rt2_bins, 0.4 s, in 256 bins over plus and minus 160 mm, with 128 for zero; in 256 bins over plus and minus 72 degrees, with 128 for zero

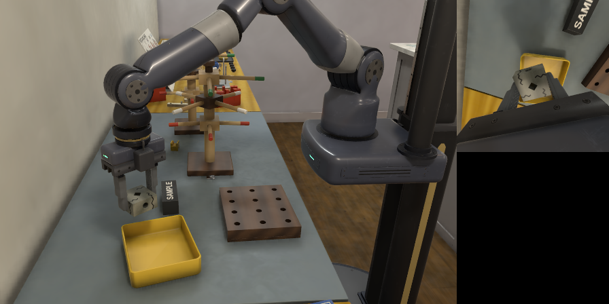R 587 311 919, 1 0 -100, -77 -64 -1, 53. Base. Camera 462 1009 1323, -7 -91 -40, -100 7 1

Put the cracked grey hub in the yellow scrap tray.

0 99 154 98 128 128 145 153 128 128 128
